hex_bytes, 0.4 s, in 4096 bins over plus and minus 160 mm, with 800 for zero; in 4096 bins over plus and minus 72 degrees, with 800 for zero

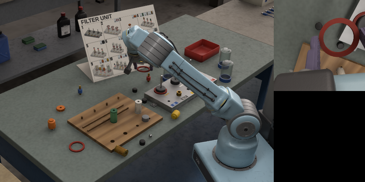R 35 930 1623, 10 92 39, 98 -3 -18, 58. Base. Camera 1918, 2 55 84, 100 -4 0

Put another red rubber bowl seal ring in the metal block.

AEDCA898170D85DA3953E800800800
